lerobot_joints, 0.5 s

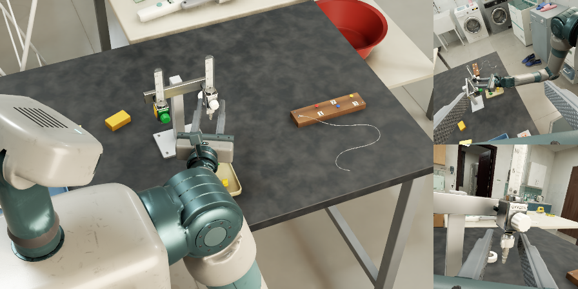R joints -7 15 9 117 -42 -36 -127, 600 -502 140, 86 -52 0, -52 -86 0, 41. L joints 83 33 -33 107 -54 87 -24, 467 62 584, -21 -83 -51, -95 31 -11, 128. Torso joints 749. Camera -565 27 1329, 63 -29 -72, -43 -90 -1
{"right_j1.pos": -7.2, "right_j2.pos": 15.0, "right_j3.pos": 8.7, "right_j4.pos": 117.0, "right_j5.pos": -41.5, "right_j6.pos": -36.2, "right_j7.pos": -127.2, "right_grip.pos": 32, "left_j1.pos": 83.0, "left_j2.pos": 33.5, "left_j3.pos": -32.7, "left_j4.pos": 106.5, "left_j5.pos": -53.8, "left_j6.pos": 87.2, "left_j7.pos": -24.0, "left_grip.pos": 100, "t1.pos": 749.5}

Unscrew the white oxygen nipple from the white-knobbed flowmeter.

{"right_j1.pos": -17.4, "right_j2.pos": 41.5, "right_j3.pos": 7.6, "right_j4.pos": 109.9, "right_j5.pos": -18.6, "right_j6.pos": -4.9, "right_j7.pos": -119.7, "right_grip.pos": 32, "left_j1.pos": 82.9, "left_j2.pos": 33.5, "left_j3.pos": -32.7, "left_j4.pos": 106.4, "left_j5.pos": -53.9, "left_j6.pos": 87.3, "left_j7.pos": -24.1, "left_grip.pos": 100, "t1.pos": 749.5}
